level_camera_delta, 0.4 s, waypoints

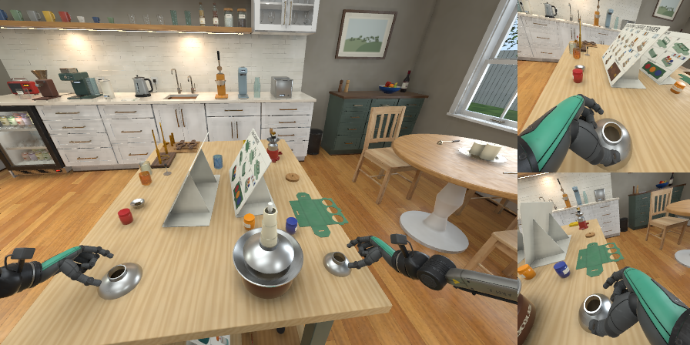R 304 551 443, -68 70 23, 32 0 95, 43, tips 15 7 124, 15 86 126, 6 44 74, -10 40 66, -22 39 60. L -450 545 385, 69 71 15, 23 -1 -97, 51, tips 15 -1 125, 15 -91 125, 6 -43 74, -10 -40 66, -22 -39 59. Base. Camera 619, 1 49 87, 100 -1 0

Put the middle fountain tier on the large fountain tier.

R500500500500500500499t500500500i500500500m500500500r500500500l500500500 L518530510500500500493t500496500i500505500m500500500r500500500l501500500 B500500500
